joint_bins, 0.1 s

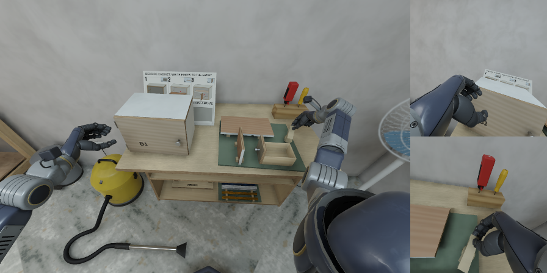R joints 57 63 -7 40 28 -70 0, 532 -670 89, 23 29 -93, 69 -72 -6, 1, tips 15 40 124, 24 57 125, 7 54 126, -10 43 56, -22 42 51. L joints 66 56 -80 104 53 -23 58, 590 146 237, 44 -77 -47, -88 -25 -42, 36, tips 15 -21 124, 21 -72 125, 4 -72 125, -12 -73 122, -27 -75 109. Torso joints 581. Base. Head -20 43. Camera 112 -30 597, 69 -25 -68, -34 -94 0

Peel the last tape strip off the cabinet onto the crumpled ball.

128 117 126 144 124 136 127 46 128 120 128 128 133 128 128 137 127 128 126 131 128 126 130 128 128 128 128 128 128 128 95 128 128 128 128 128 128 128 128 128 128 128 128 128 128 128 128 128 128 128 128 128
